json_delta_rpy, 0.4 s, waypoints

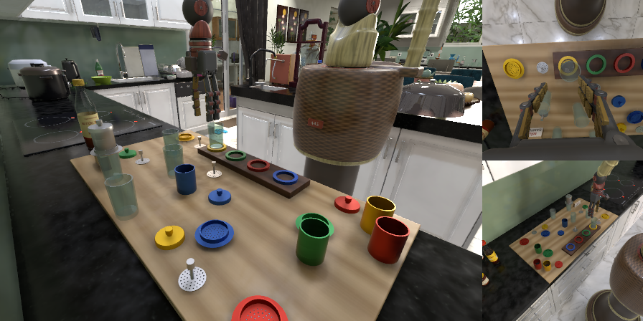R 540 -199 159, 0 1 -100, -3 100 1, 70. Camera 952 423 341, -61 -66 -43, -74 67 1

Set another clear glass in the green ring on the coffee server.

{"arm": {"position": {"x": 94.1, "y": -67.5, "z": -27.2}, "rotation": {"roll": 0.0, "pitch": 0.1, "yaw": 0.0}}}
